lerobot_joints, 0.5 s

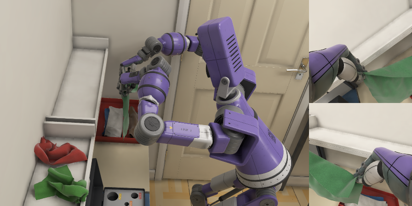R joints 134 65 -95 104 97 -47 37, 569 -181 330, 0 46 -89, 98 18 9, 0, tips 15 40 125, 25 48 125, 6 50 127, -10 43 56. L joints 128 23 -70 112 55 -105 82, 530 6 397, 21 -4 -98, -98 -9 -20, 0, tips 14 -41 125, 25 -49 125, 6 -48 125, -10 -43 56. Torso joints 374. Base. Camera 242 1267 1305, 10 -80 -59, -98 -19 9
{"right_j1.pos": 134.3, "right_j2.pos": 64.8, "right_j3.pos": -94.7, "right_j4.pos": 104.3, "right_j5.pos": 96.8, "right_j6.pos": -47.0, "right_j7.pos": 37.3, "right_grip.pos": 0, "right_thumb_x.pos": 15.3, "right_thumb_y.pos": 39.7, "right_thumb_z.pos": 124.8, "right_index_x.pos": 24.8, "right_index_y.pos": 47.6, "right_index_z.pos": 124.9, "right_middle_x.pos": 6.2, "right_middle_y.pos": 50.1, "right_middle_z.pos": 126.8, "right_ring_x.pos": -10.4, "right_ring_y.pos": 43.0, "right_ring_z.pos": 55.6, "left_j1.pos": 127.9, "left_j2.pos": 23.4, "left_j3.pos": -69.7, "left_j4.pos": 111.9, "left_j5.pos": 54.7, "left_j6.pos": -104.9, "left_j7.pos": 82.4, "left_grip.pos": 0, "left_thumb_x.pos": 14.2, "left_thumb_y.pos": -41.1, "left_thumb_z.pos": 124.8, "left_index_x.pos": 24.8, "left_index_y.pos": -48.5, "left_index_z.pos": 125.2, "left_middle_x.pos": 6.3, "left_middle_y.pos": -48.1, "left_middle_z.pos": 124.9, "left_ring_x.pos": -10.0, "left_ring_y.pos": -42.9, "left_ring_z.pos": 55.5, "t1.pos": 374.4, "forward.pos": 0.0, "left.pos": 0.0, "turn_left.pos": 0.0}

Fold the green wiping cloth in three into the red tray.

{"right_j1.pos": 132.8, "right_j2.pos": 64.7, "right_j3.pos": -94.3, "right_j4.pos": 102.9, "right_j5.pos": 99.8, "right_j6.pos": -46.1, "right_j7.pos": 33.7, "right_grip.pos": 0, "right_thumb_x.pos": 16.9, "right_thumb_y.pos": 62.1, "right_thumb_z.pos": 115.4, "right_index_x.pos": 21.1, "right_index_y.pos": 39.1, "right_index_z.pos": 121.7, "right_middle_x.pos": 4.8, "right_middle_y.pos": 36.5, "right_middle_z.pos": 118.9, "right_ring_x.pos": -10.4, "right_ring_y.pos": 42.5, "right_ring_z.pos": 56.1, "left_j1.pos": 132.1, "left_j2.pos": 22.2, "left_j3.pos": -73.0, "left_j4.pos": 109.8, "left_j5.pos": 57.0, "left_j6.pos": -104.8, "left_j7.pos": 81.7, "left_grip.pos": 0, "left_thumb_x.pos": 16.6, "left_thumb_y.pos": -61.1, "left_thumb_z.pos": 116.8, "left_index_x.pos": 21.1, "left_index_y.pos": -39.5, "left_index_z.pos": 121.8, "left_middle_x.pos": 5.4, "left_middle_y.pos": -40.2, "left_middle_z.pos": 121.3, "left_ring_x.pos": -9.9, "left_ring_y.pos": -42.0, "left_ring_z.pos": 56.1, "t1.pos": 373.6, "forward.pos": 0.0, "left.pos": -0.1, "turn_left.pos": 0.0}
